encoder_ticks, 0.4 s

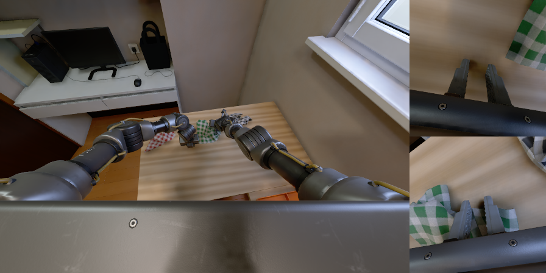R joints 47 -10 -30 11 -6 -21 41, 709 -68 26, 56 17 -81, 0 -98 -20, 20. L joints 54 8 -88 57 -58 -32 137, 542 89 28, 16 -1 -99, 14 -99 4, 26. Torso joints 914. Base. Head 0 58. Camera 119 0 815, 53 0 -85, 0 -100 0
2582,1933,1704,2171,1978,1807,2513,20,2667,2137,1045,2697,1392,1679,3601,26,914,0,0,2048,2048,2709

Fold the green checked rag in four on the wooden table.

2566,1946,1685,2216,1970,1784,2534,12,2667,2137,1045,2698,1392,1679,3602,26,914,0,0,2048,2048,2709
